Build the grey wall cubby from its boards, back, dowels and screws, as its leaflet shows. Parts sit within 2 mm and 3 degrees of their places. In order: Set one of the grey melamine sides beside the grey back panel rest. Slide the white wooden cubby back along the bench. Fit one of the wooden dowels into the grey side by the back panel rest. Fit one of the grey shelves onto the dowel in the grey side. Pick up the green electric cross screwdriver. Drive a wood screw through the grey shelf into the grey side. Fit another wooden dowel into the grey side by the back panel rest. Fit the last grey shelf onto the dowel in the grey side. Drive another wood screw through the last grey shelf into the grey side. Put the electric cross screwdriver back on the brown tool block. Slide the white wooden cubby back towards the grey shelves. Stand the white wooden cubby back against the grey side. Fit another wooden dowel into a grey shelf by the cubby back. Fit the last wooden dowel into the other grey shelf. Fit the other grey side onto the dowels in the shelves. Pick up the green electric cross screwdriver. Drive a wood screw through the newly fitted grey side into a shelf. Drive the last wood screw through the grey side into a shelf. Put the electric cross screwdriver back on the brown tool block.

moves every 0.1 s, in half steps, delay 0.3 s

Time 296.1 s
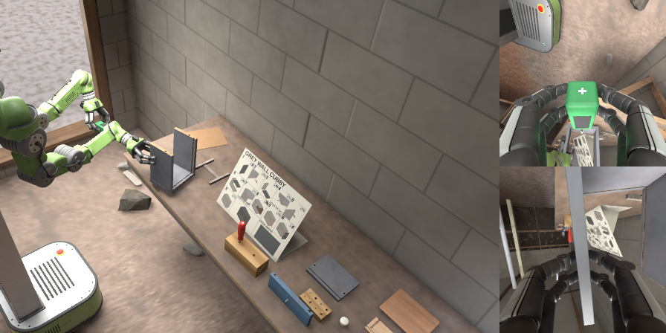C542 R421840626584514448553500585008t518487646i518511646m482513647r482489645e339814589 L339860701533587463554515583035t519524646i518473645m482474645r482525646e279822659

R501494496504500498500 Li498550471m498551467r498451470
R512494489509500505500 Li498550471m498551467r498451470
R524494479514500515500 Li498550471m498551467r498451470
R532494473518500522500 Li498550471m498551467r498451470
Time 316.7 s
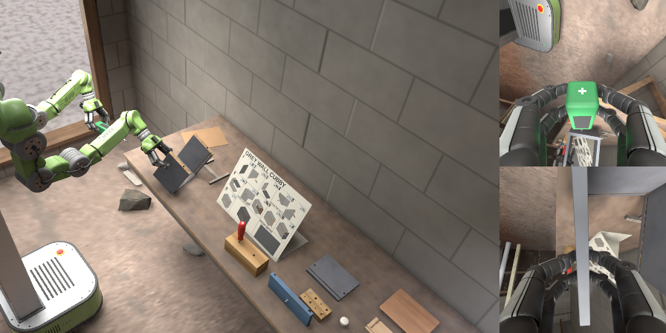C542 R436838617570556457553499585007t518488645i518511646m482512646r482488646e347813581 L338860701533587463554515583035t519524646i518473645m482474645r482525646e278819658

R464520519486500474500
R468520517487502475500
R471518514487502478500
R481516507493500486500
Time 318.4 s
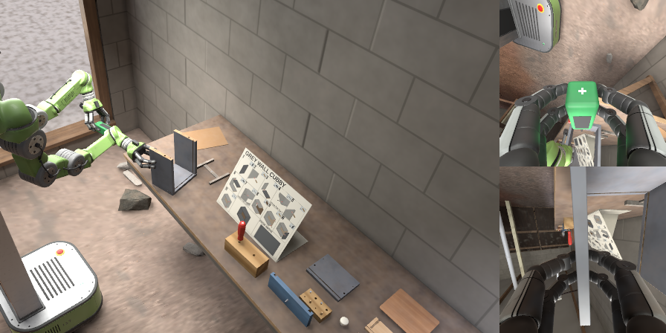C542 R421846626584513448553498585007t518488645i518511646m482512646r482488646e339820589 L338860701533587463554515583035t519524646i518473645m482474645r482525646e278819658

Rt500499500i500501500m500501500r500499500
R498500496t500499500m500501500
Rt500498499i500500499m500501499r500499499
Rt500498499i500501499m500501499r500499499
Rt500491500i500510500m500510500r500491500
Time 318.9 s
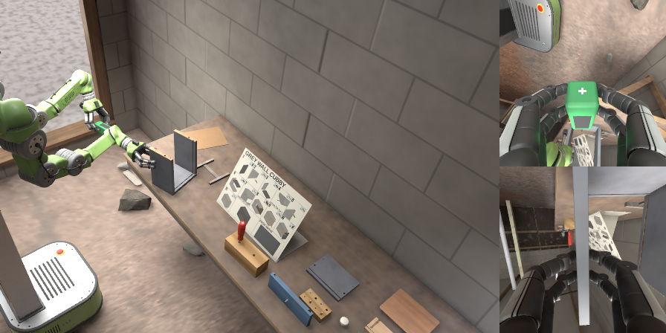C542 R420846626584514448552500585012t518486646i518514647m482514647r482486647e339820589 L338860701533587463554515583035t519524646i518473645m482474645r482525646e278819658

Rt500490501i500513500m500514500r500489501
Ri500511500m500511500r500491501
Ri500505500m500504500
R496498499i500501500
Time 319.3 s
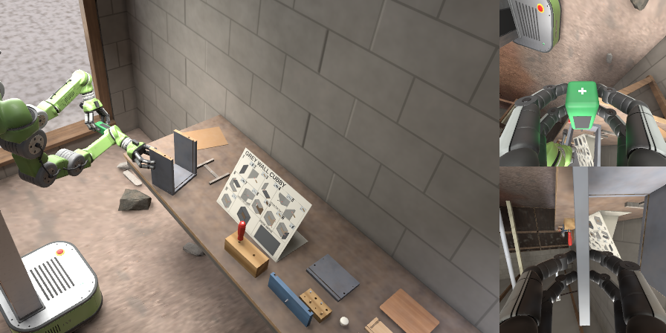C542 R420846626584514448553500585018t518482645i518516646m482517646r482483646e339820589 L338860701533587463554515583035t519524646i518473645m482474645r482525646e278819658

R475494513i500499500
R452488527501500499500
R438484533502500491500 L499496499
R432480531506500481500
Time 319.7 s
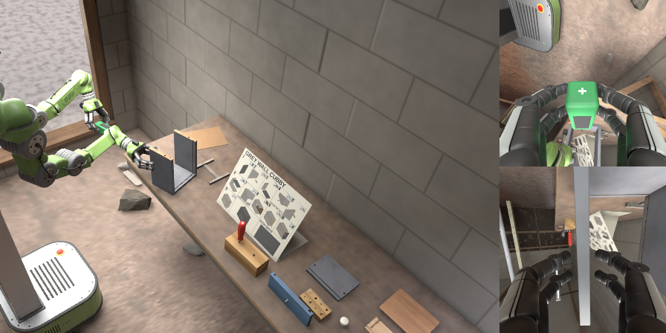C542 R420846626584514448553500585036t518475646i518527646m482526647r482475647e339820589 L338860701533587463554515583035t519524646i518473645m482474645r482525646e278818658

R432472517517496459500
R435466495528492442500 L500496497
R443466477535490443500
R452466463535488454500
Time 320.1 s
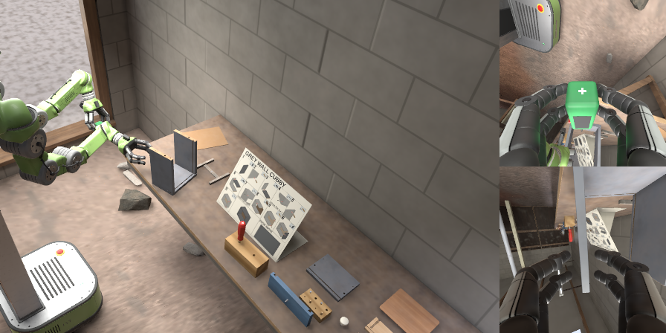C542 R408843633585510449552494585035t518474646i518526646m482526647r482475647e335820592 L338860701533587463554515583035t519524646i518473645m482474645r482525646e278818658

R466470448538492472500
R478476435540496488500
R495482421545504500500
R510484410552512511500
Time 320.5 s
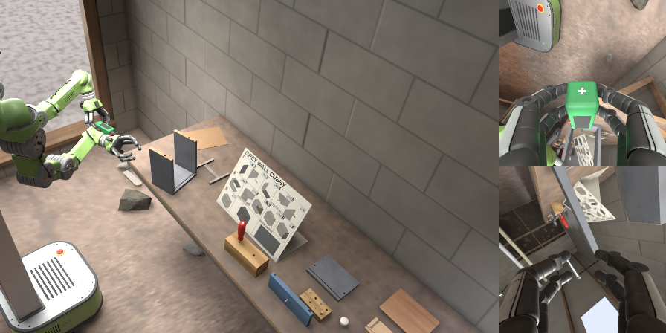C542 R395835630588488455536456582035t518474646i518526646m482526647r482475647e328826584 L338860701533587463554515583035t519524646i518473645m482474645r482525646e278818658

R527486401559520518500
R542486393565528520500 L502494494499496501500
R560484384570538517500e512486465 L517488483484480509500
R575482379576544514500e517482475 L533478468467462519500e522474511
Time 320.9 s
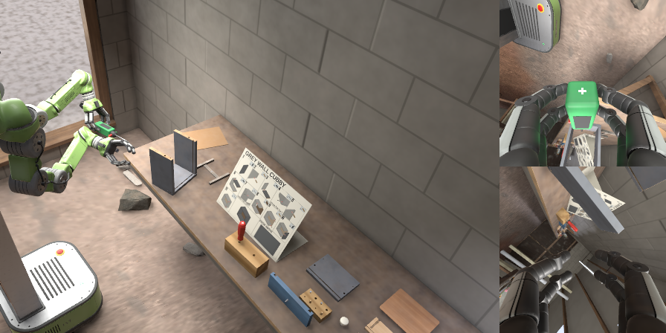C542 R393832614587503452537431562035t518474646i518526646m482526647r482475647e326829568 L338860701533587463554515583035t519524646i518473645m482474645r482525646e279818658

R586480379581546508500 L547466456461452526500
R593478380584546502500 L555458447458448529500
R595474384585544495500 L561440437458446529500
R593470392584540489500 L562428430458446529500
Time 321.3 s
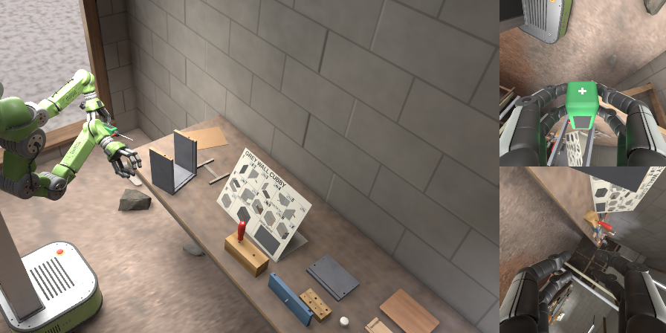C542 R405830590571542443556417509035t518474646i518526646m482526647r482475647e328826560 L342858697533584457539529587035t519524646i518473645m482474645r482525646e281815659

R588466404584534484500 L565418424462448528500
R584466414581528481500 L570408418465448528500
R579466423577524477500 L573396412466450526500
R574468432574518477500 L572390409467454525500
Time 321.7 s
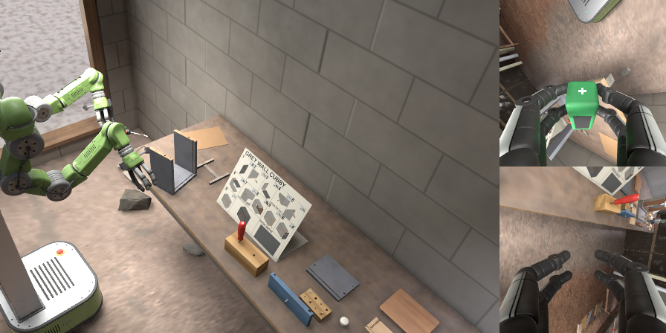C542 R426826567555573460547433442035t518474646i518526646m482526647r482475647e336822557 L355846684534576445494560580035t519524646i518473645m482474645r482525646e286806658

R567468439571512477500 L575384406470458522500
R556472448562508478500 L578382403471460520500e531466471
R532480467537506485500 L576380402473462519500i499550471m499551467r499451470e538472475
L576380402474464517500i499550471m499551467r499451470e545470476
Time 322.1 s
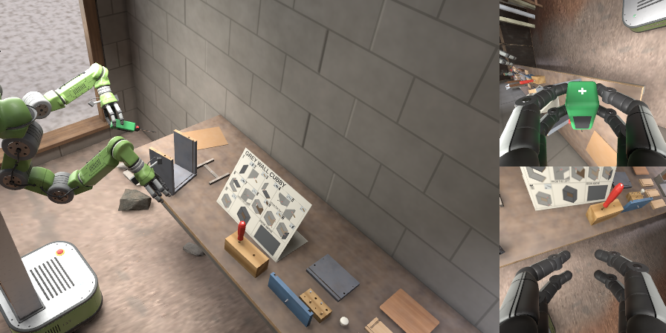C542 R443820552561579495526474407035t518474646i518526646m482526647r482475647e345819550 L372825665540570441454571553035t519524646i518473645m482474645r482525646e290796652

L574386405475466516500i499550471m499551467r499451470e551462476
R497498500500500497500 L572392406475468516500i499550471m499551467r499451470e554458475
Re499502501 L572400409474468517500i499550471m499551467r499451470e551450473
L571412411471468517500i499550471m499551467r499451470
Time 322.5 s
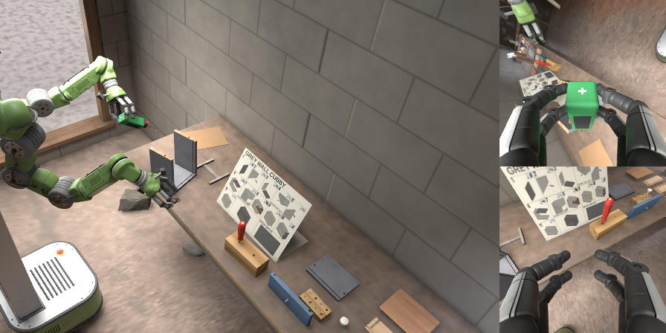C542 R452816546569571515520500402035t518474646i518526646m482526647r482475647e348818545 L390800644546565440431569522035t519524646i518473645m482474645r482525646e298788646

L567428418470470519500i499550471m499551467r499451470
L565442424470470519500i499550471m499551467r499451470
L563456432467470522500i499550471m499551467r499451470e547474477
L559470440466470523500i499550471m499551467r499451470e544484478
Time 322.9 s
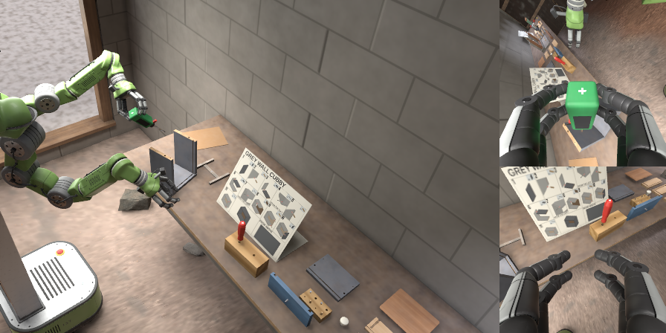C542 R452816546569571514520500402035t518474646i518526646m482526647r482475647e348818545 L406779624551561439420559491035t519524646i518473645m482474645r482525646e310777640

Re501500501 L553486446465470525500i499550471m499551467r499451470e537488479
L550500453463470526500i499550471m499551467r499451470e533502481
L546514460462470528500i499550471m499551467r499451470e529512486
L539520468463472526500i499550471m499551467r499451470e521510489
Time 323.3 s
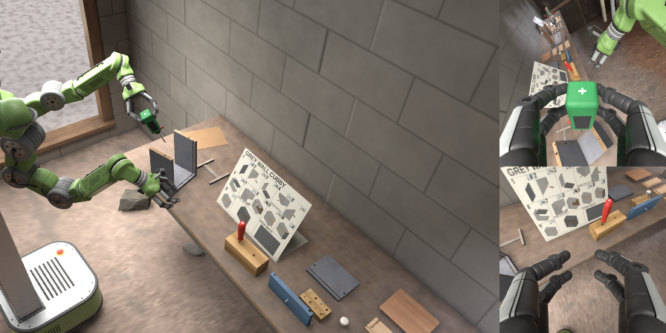C542 R452816546569571514520500402035t518474646i518526646m482526647r482475647e347819545 L421770608553555436415537462035t519524646i518473645m482474645r482525646e320770635

L522514482478482515500i499550471m499551467r499451470e511506494
Li499550471m499551467r499451470e504504498
Li499550471m499551467r499451470
Li499550471m499551467r499451470
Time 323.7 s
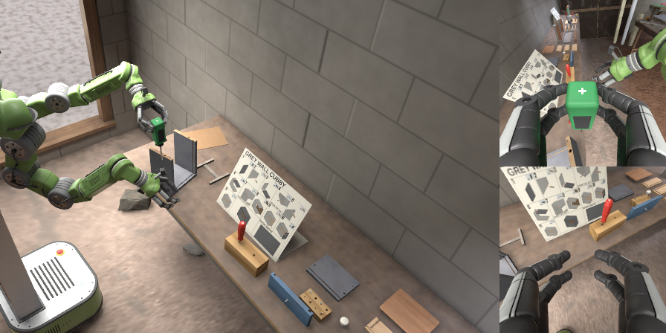C542 R452816546569571514520500402035t518474646i518526646m482526647r482475647e348819545 L432772598556549433421504438035t519524646i518473645m482474645r482525646e325770631

Li499550471m499551467r499451470
Lt500463480i499550471m499551467r499451470
R497498500 L496496502i499550471m499551467r499451470
R496498502 L495496503i499550471m499551467r499451470
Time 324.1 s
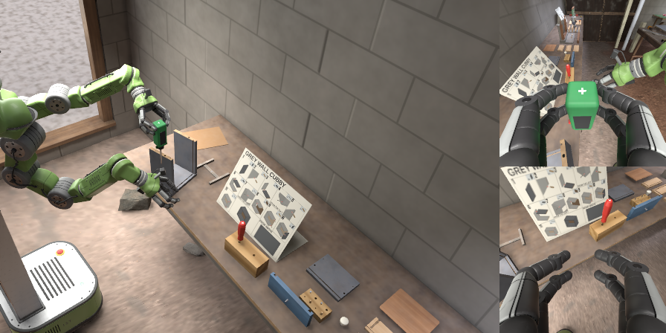C542 R452816546569570514520500402035t518474646i518526646m482526647r482475647e348819545 L433773598557548433423501436035t519524646i518473645m482474645r482525646e326771631

Li499550471m499551467r499451470
Li499550471m499551467r499451470
Li499550471m499551467r499451470
Li499550471m499551467r499451470
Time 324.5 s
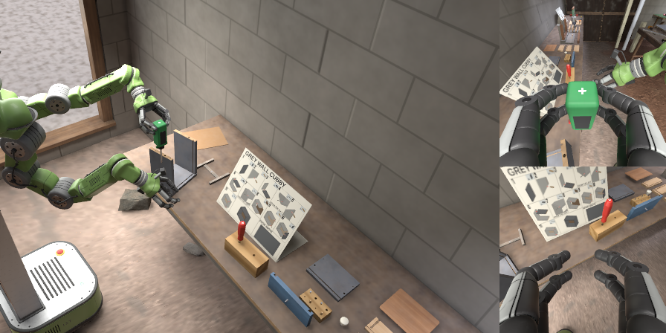C542 R452816546569571514520500402035t518474646i518526646m482526647r482475647e348819545 L433773598557548433423501436035t519524646i518473645m482474645r482525646e325771631

Li499550471m499551467r499451470 B500499500
Li499550471m499551467r499451470 B501494500
Li499550471m499551467r499451470 B503488500
Li499550471m499551467r499451470 B504482500
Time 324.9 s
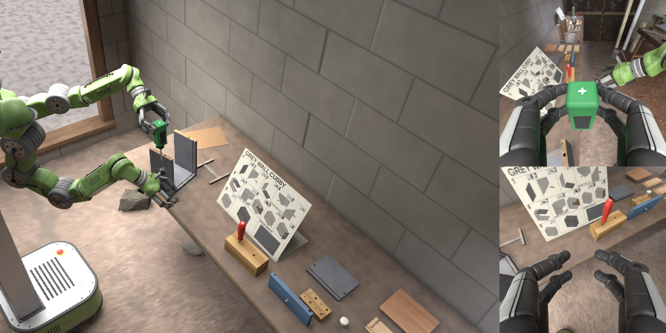C542 R452816546569571514520500402035t518474646i518526646m482526647r482475647e348819545 L433773598557548433423501436035t519524646i518473645m482474645r482525646e325771631

Li499550471m499551467r499451470 B505476500
Li499550471m499551467r498451470 B506470500
Li498550471m499551467r498451470 B508465500
Li498550471m499551467r498451470 B509461500
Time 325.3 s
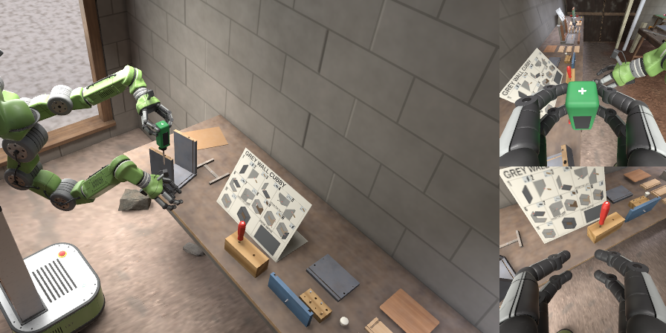C542 R456816543570570514520500402035t518474646i518526646m482526647r482475647e352819542 L437773595557548433423501436035t519524646i518473645m482474645r482525646e329771628

Li498550471m499551467r498451470 B510456500
Li498550471m499551467r498451470 B510452500
Li498550471m499551467r498451470 B511448500
Li498550471m499551467r498451470 B511446500
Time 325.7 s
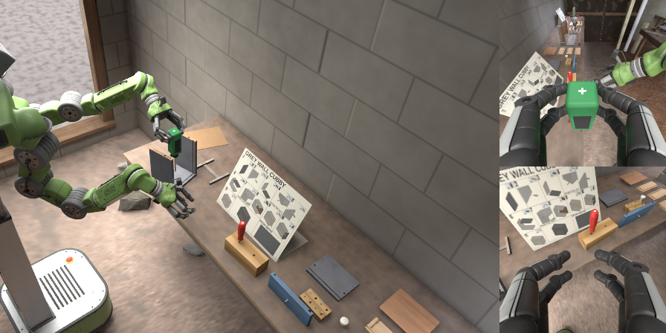C542 R470816533569571514520500402035t518474646i518526646m482526647r482475647e364819534 L451773585557548433423501436035t519524646i518473645m482474645r482525646e342771619

Li498550471m499551467r498451470 B512444500
Li498550471m499551467r498451470 B513442500
Li498550471m499551467r498451470 B513441500
Li498550471m499551467r498451470 B513441500
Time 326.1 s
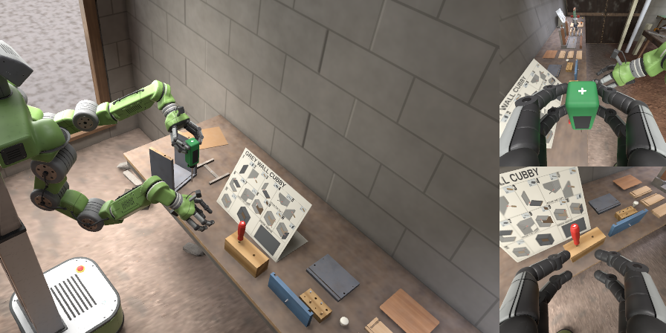C542 R489816519569571514520500402035t518474646i518526646m482526647r482475647e382819520 L470773571557548433423501436035t519524646i518473645m482474645r482525646e360771606

Li498550471m499551467r498451471 B513441500
Li498550471m499551467r498451471 B512442500
Li498550471m499551467r498451471 B512443500
R494496500 Li498550471m499551467r498451470 B512446500
